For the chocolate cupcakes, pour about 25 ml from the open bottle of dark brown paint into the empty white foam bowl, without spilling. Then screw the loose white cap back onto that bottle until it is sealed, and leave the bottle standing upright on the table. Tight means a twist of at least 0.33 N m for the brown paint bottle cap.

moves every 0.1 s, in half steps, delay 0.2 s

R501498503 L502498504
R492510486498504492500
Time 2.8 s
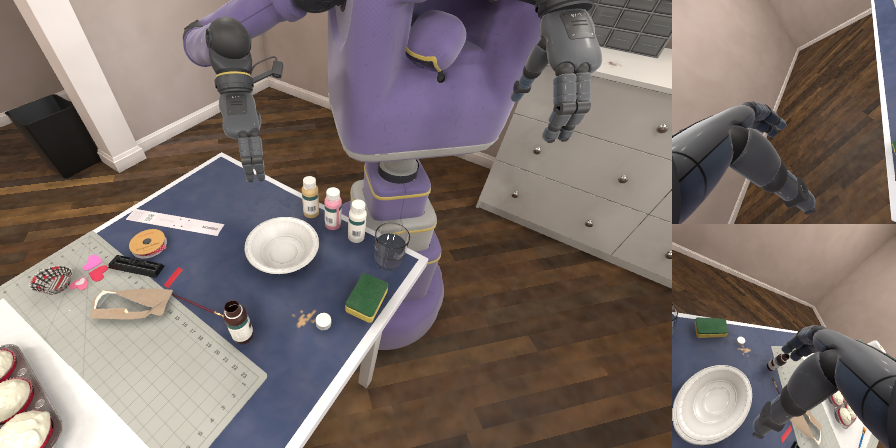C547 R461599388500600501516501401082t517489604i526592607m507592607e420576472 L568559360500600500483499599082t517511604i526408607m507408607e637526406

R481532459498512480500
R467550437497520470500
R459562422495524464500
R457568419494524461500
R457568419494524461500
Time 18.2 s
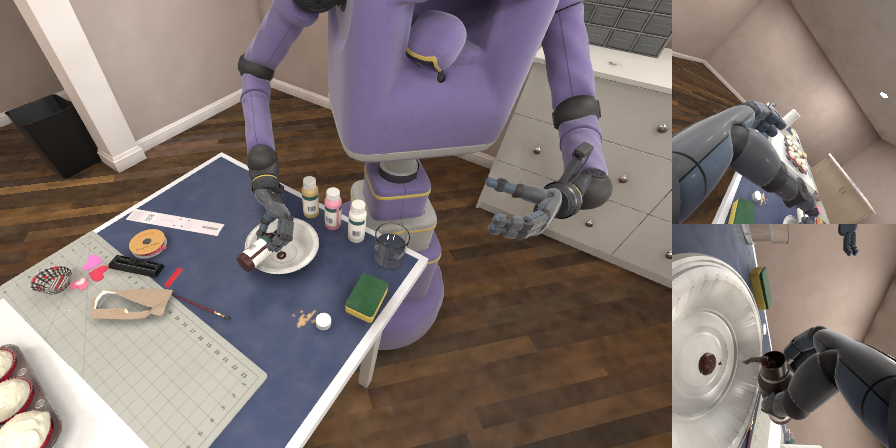C547 R463651379469566432576474440033t517508606i526557607m507557607e445598489 L565596354402497519519500598082t517511604i526408607m507408607e638602438

hold
hold
hold
hold
hold
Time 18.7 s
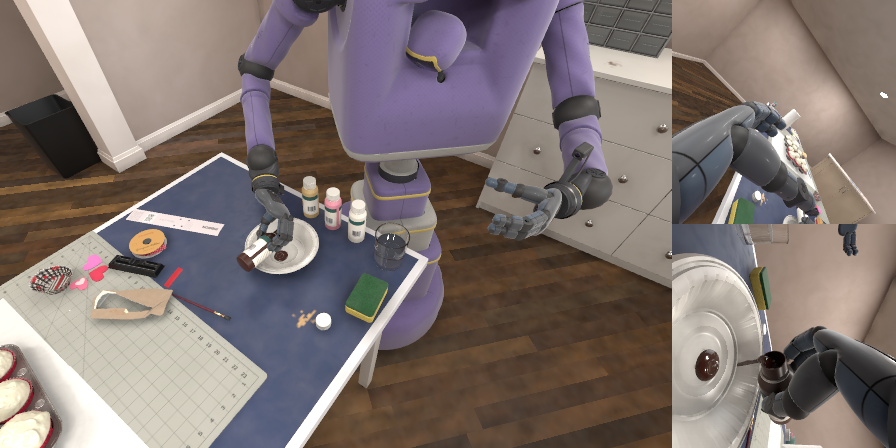C547 R463651379469566432576474440033t517508606i526557607m507557607e445598489 L565596354402497519519500598082t517511604i526408607m507408607e638602438

hold
hold
hold
hold
hold
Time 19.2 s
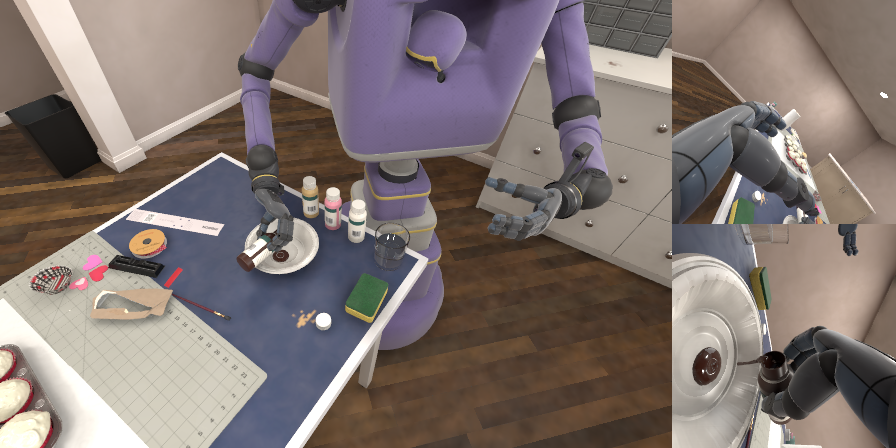C547 R463651379469566432576474440033t517508606i526557607m507557607e445598489 L565596354402497519519500598082t517511604i526408607m507408607e638602438

hold
hold
hold
hold
hold
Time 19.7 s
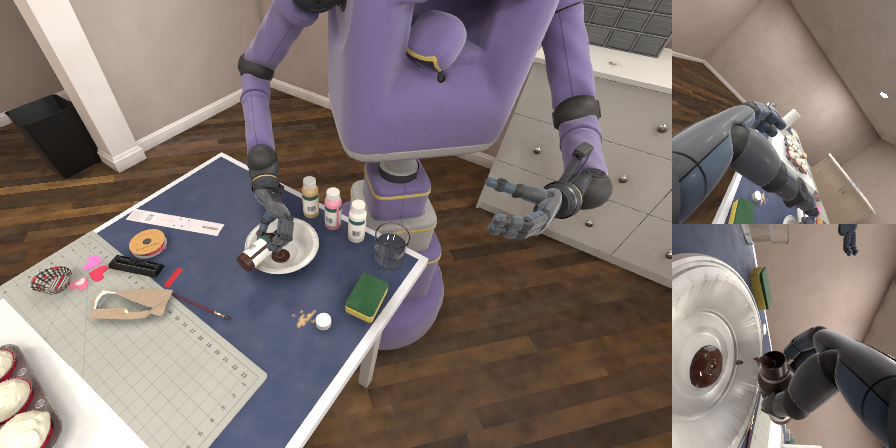C547 R463651379469566432576474440033t517508606i526557607m507557607e445598489 L565596354402497519519500598082t517511604i526408607m507408607e638602438

hold
R501496503498500503500
R502496504494500506500
hold
hold
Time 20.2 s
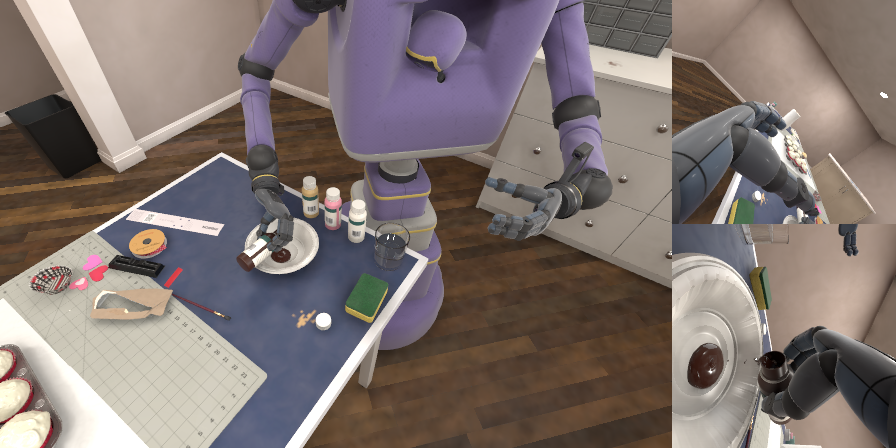C547 R463651379469566431576474440033t517508606i526557607m507557607e445598489 L565596354402497519519500598082t517511604i526408607m507408607e638602438

hold
hold
hold
R501496503
hold
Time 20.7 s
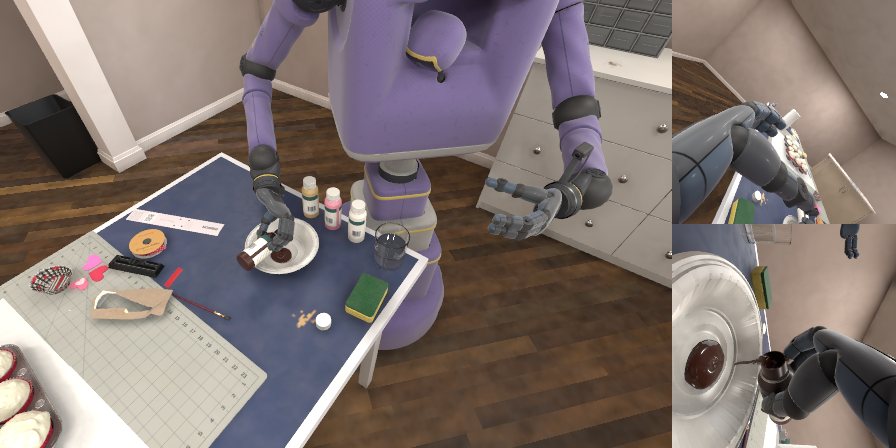C547 R463651380468564430576474441033t517508606i526557607m507557607e446599490 L565596354402497519519500598082t517511604i526408607m507408607e638602438

hold
hold
hold
R501496503497500501500
R501496503496500502500
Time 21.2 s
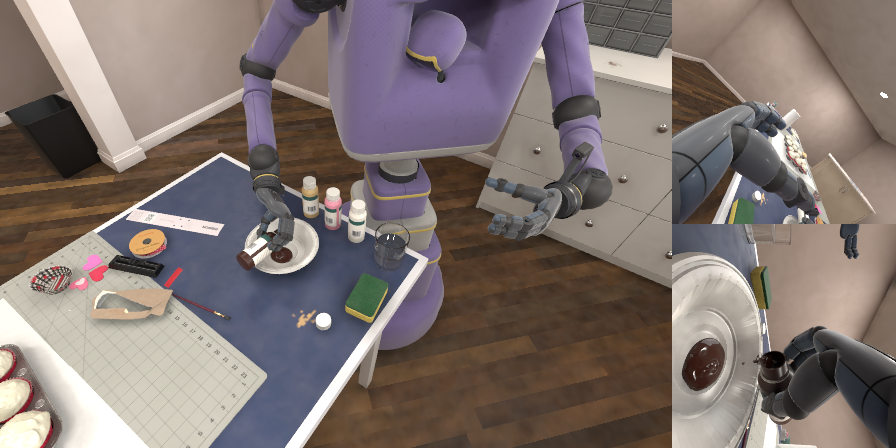C547 R463651380468564430576474441033t517508606i526557607m507557607e446599490 L565596354402497519519500598082t517511604i526408607m507408607e638602438

hold
hold
hold
hold
hold
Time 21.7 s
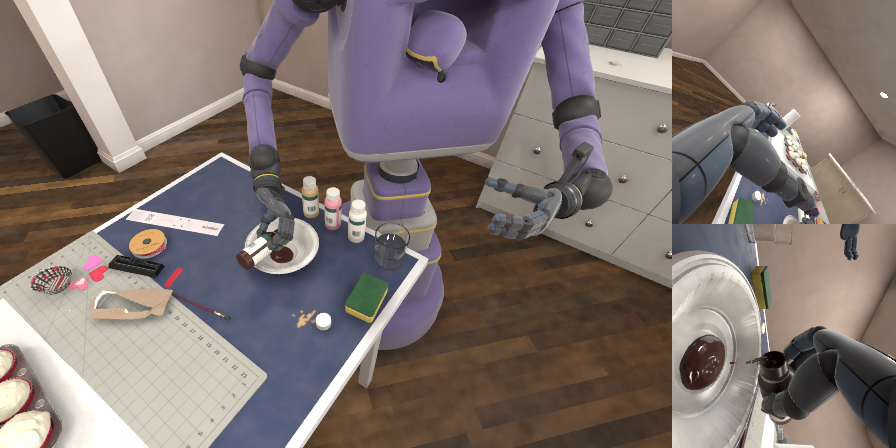C547 R463651380467562429577474441033t517508606i526557607m507557607e446599490 L565596354402497519519500598082t517511604i526408607m507408607e638602438

hold
hold
hold
hold
R501496503499500502500
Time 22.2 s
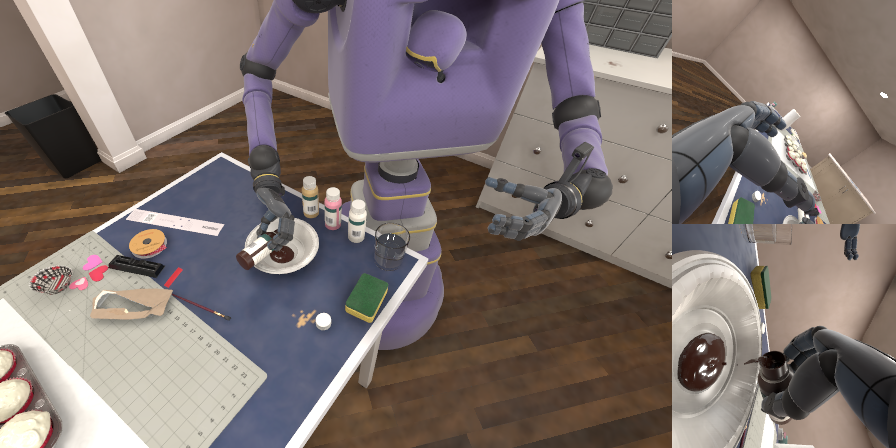C547 R463651380467562429577474441033t517508606i526557607m507557607e446599490 L565596354402497519519500598082t517511604i526408607m507408607e638602438

R501496503496500502500
hold
hold
hold
hold
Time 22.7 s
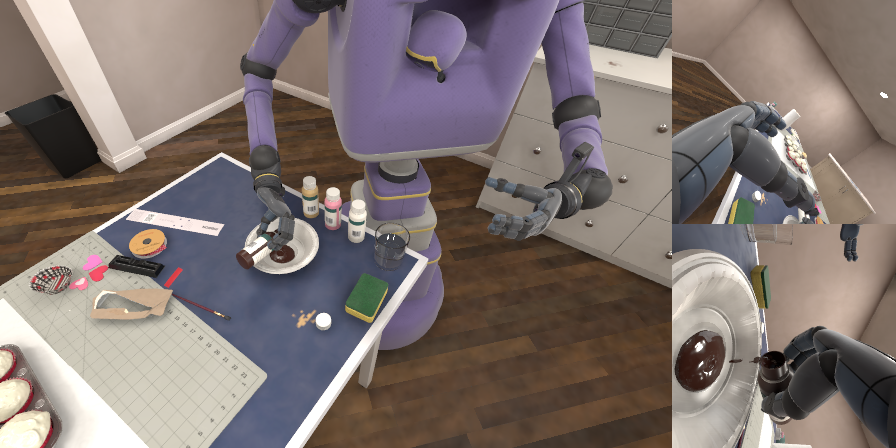C547 R463650380466561428577473442033t517508606i526557607m507557607e446599490 L565596354402497519519500598082t517511604i526408607m507408607e638602438

hold
hold
hold
hold
hold
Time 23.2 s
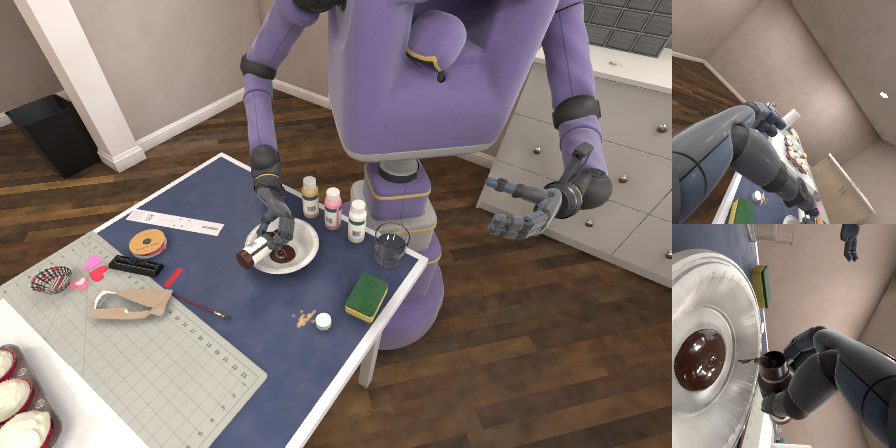C547 R463650380466561428577474442033t517508606i526557607m507557607e446599490 L565596354402497519519500598082t517511604i526408607m507408607e638602438

hold
hold
hold
hold
hold
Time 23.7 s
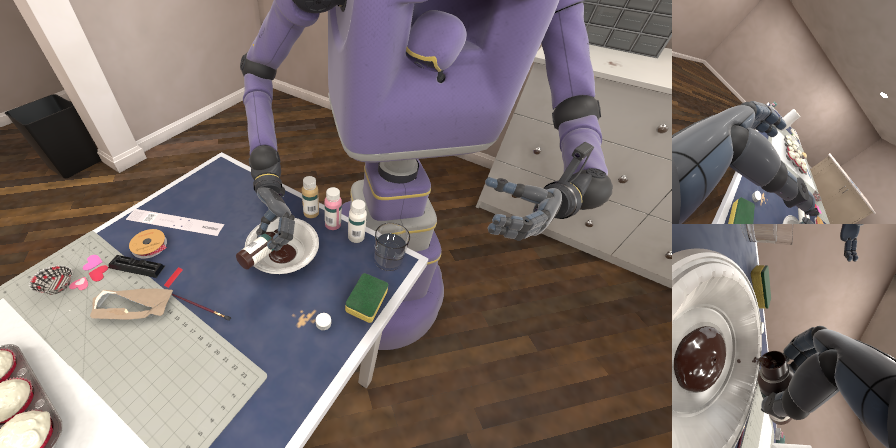C547 R463650380466561428577474442033t517508606i526557607m507557607e446599490 L565596354402497519519500598082t517511604i526408607m507408607e638602438

hold
hold
hold
hold
hold
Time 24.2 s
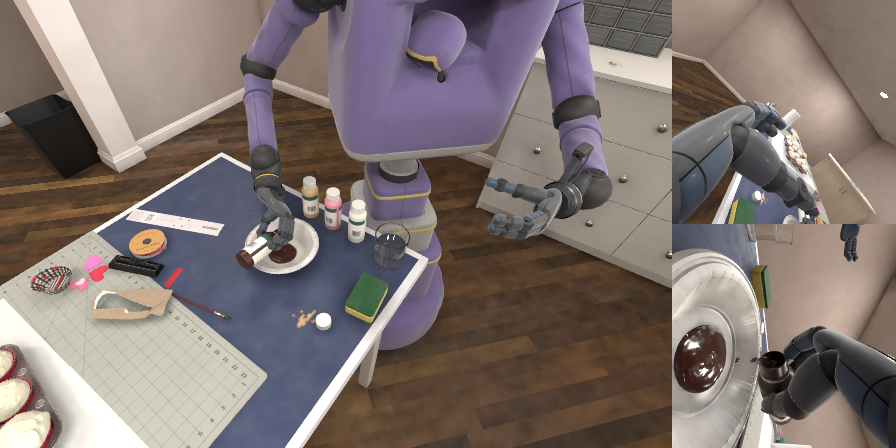C547 R463650380466561428577474442033t517508606i526557607m507557607e446599490 L565596354402497519519500598082t517511604i526408607m507408607e638602438

hold
hold
hold
hold
hold
